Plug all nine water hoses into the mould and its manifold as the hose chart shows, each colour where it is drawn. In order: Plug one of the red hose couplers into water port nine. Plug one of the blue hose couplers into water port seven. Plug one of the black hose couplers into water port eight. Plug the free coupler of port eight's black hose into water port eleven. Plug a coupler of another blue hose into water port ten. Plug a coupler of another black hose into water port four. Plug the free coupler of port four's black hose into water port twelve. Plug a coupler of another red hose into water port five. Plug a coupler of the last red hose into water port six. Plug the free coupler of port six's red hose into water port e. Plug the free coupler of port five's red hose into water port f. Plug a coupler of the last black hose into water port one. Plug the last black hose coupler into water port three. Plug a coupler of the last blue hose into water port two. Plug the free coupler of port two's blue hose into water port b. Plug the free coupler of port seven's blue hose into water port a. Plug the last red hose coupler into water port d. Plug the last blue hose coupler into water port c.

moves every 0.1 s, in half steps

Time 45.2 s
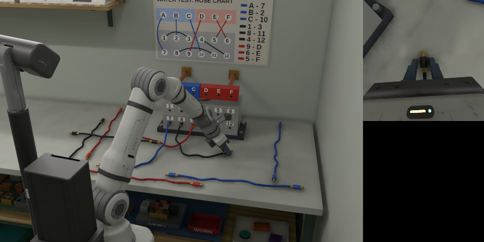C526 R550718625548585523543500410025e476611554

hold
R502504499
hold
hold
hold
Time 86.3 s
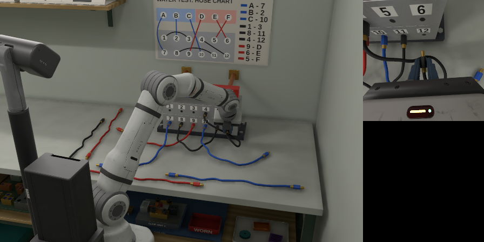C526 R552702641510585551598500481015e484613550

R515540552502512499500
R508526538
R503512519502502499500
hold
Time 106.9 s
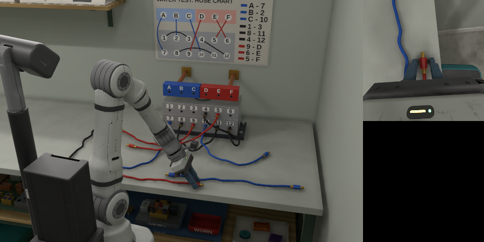C526 R516718565551585488476500403029e451596525

R500508500500500500472
hold
hold
hold
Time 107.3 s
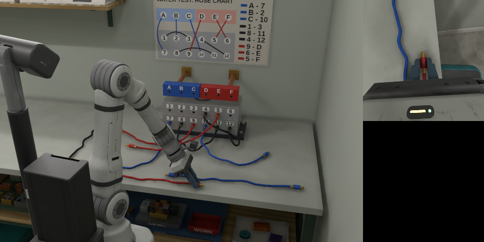C526 R515718565552584487476500403015e451596525

hold
hold
R506486506499496503500
R514464510499490503500
R532440520500480500500
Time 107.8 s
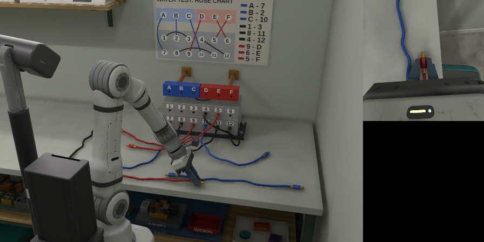C526 R517714567551585489480500402015e450595522

R548430534500470500500
R561434547500462500500
R566442551500458500500
R564450552500458500500
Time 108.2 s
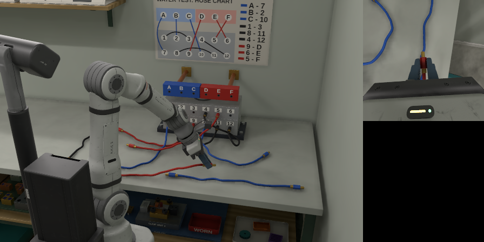C526 R529700575552585503506500400015e448595518

R560458549502460499500
R556462550501462497500
R553464549499464498500
R550464551500466500500
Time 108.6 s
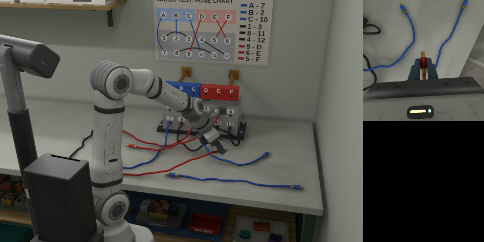C526 R540692585551585516531500405015e453595521

R547464558500464500500
R544460572500462500500
R542458587500460500500
R530460599500458500500
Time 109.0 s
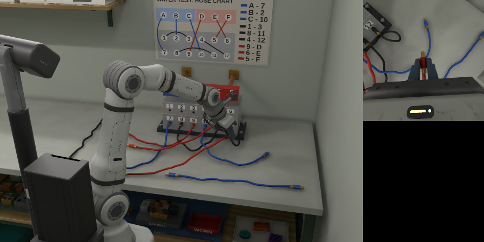C526 R552683601543585530558500418015e461598527

R515468609502456499500
R502486610502452499500
R494506606502448499500
R491522596501446502500
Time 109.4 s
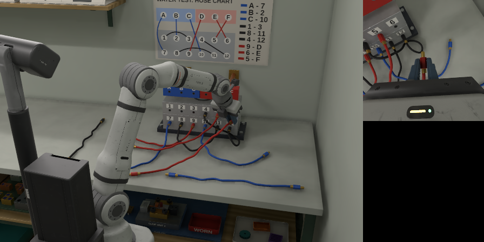C526 R554680624530585543582500443015e471603538

R489534590501446502500
R495540584502456499500
R502540577502468499500
R503530557500480500500
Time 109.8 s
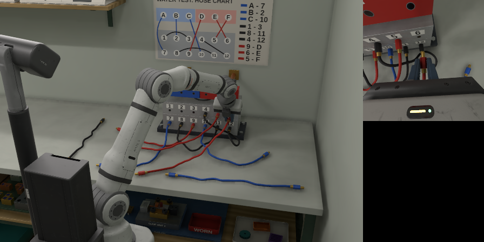C526 R553688643514585551596500473015e481612550

R505520537
R501508516
hold
hold
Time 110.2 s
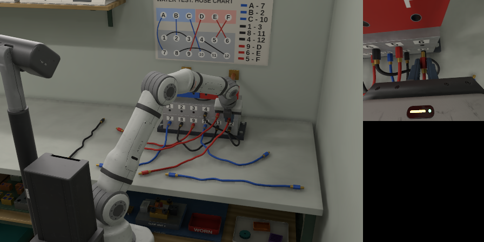C526 R554691648512585551597500476015e484615554

hold
R502500499
hold
R500498504
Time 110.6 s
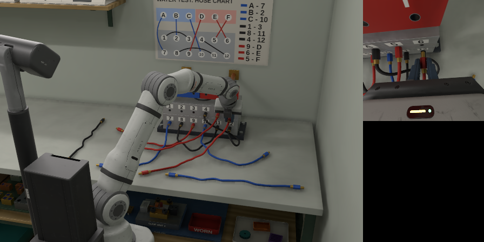C526 R554691648513585551597500476015e484615554

R503494512
R505494518
R504498517
R504500514
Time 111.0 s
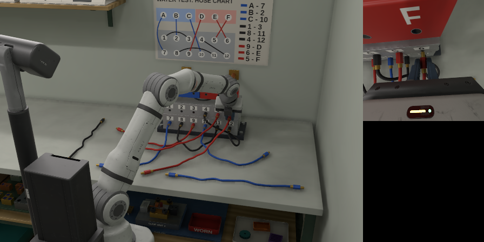C526 R555690651512585551597500476015e485617556

R503500512
R502500511
R504500514
R504500514
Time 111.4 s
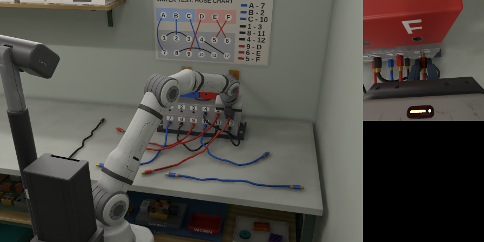C526 R555690653512585551597500477015e486618558

R505500511502500499500
hold
hold
hold
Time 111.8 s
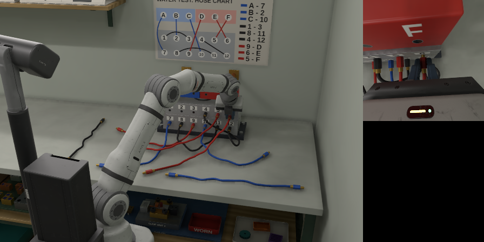C526 R555690654512585551597500477015e486619558

R505500516
R508500523
R507500529
R510500534
